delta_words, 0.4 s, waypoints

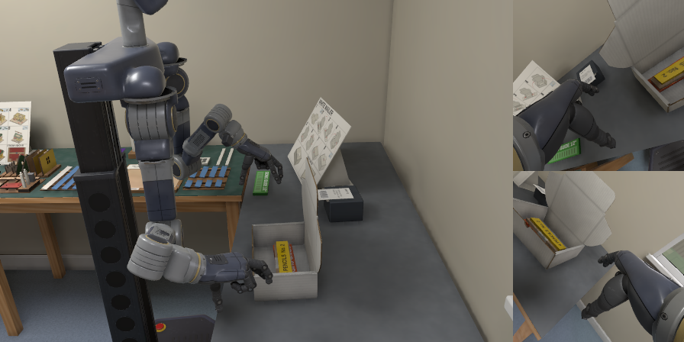R -61 612 762, 31 94 14, 86 -34 37, 96, tips 15 -12 123, 24 106 124, 6 106 125, -10 40 66, -22 39 60. L -17 585 1264, 2 100 0, -100 2 -2, 96, tips 15 12 123, 23 -104 125, 7 -106 125, -10 -40 66, -21 -39 60. Base. Camera 749, -2 40 92, 100 5 0

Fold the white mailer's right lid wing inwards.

R down 1 near 1 tipaway 0t500500500i499499500m500500500l500500500 L near 1 cw 1t500500501i500499500m500500500r500500500l501500500 B418437500
